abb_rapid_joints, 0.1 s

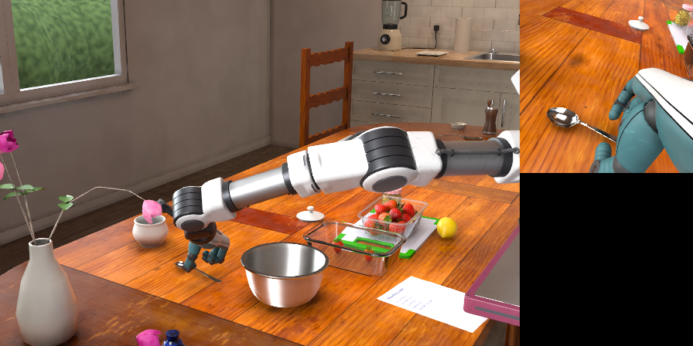R joints -54 82 -47 43 7 75 137, 951 266 28, 36 -2 -93, -7 -100 0, 19, tips 16 23 106, 17 71 107, 6 43 74, -10 40 66. Camera 103 1327 643, 52 -81 -28, -84 -54 0
MoveAbsJ [-53.5,81.9,-46.8,42.6,6.8,74.5,136.8], vmax, fine, tool0;
g_MoveTo 19.2;
Set_thumb [16.4,22.9,106.3];
Set_index [16.8,70.8,107.4];
Set_middle [6.3,43.4,73.9];
Set_ring [-10.0,40.3,65.8];

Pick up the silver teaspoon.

MoveAbsJ [-51.5,84.1,-45.2,38.6,7.7,77.4,136.1], vmax, fine, tool0;
g_MoveTo 19.5;
Set_thumb [16.3,22.4,106.7];
Set_index [16.3,70.9,107.4];
Set_middle [6.3,43.5,74.0];
Set_ring [-10.0,40.3,65.9];
